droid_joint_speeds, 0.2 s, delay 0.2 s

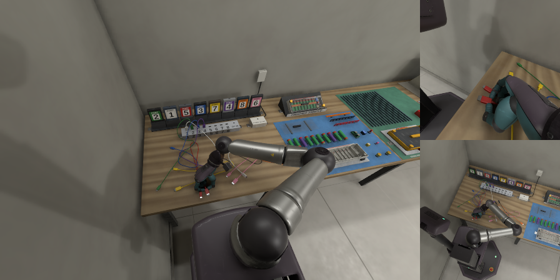R joints 59 99 74 115 119 -66 136, 307 98 -2, -41 -5 -91, -12 99 0, 3, tips 18 34 107, 18 60 109, 6 43 72, -10 40 64, -21 39 57. Torso joints 684. Base. Camera 15 138 762, 60 -12 -79, -19 -98 0

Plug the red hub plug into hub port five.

[0.00, 0.00, 0.00, 0.00, 0.00, 0.00, 0.00, 1.00, -0.002, 0.002, -0.005, 0.000, 0.000, 0.000, 0.000, 0.000, -0.009, 0.000, -0.001, -0.009, -0.001, 0.003, -0.006, 0.000, 0.000, 0.000, 0.00]
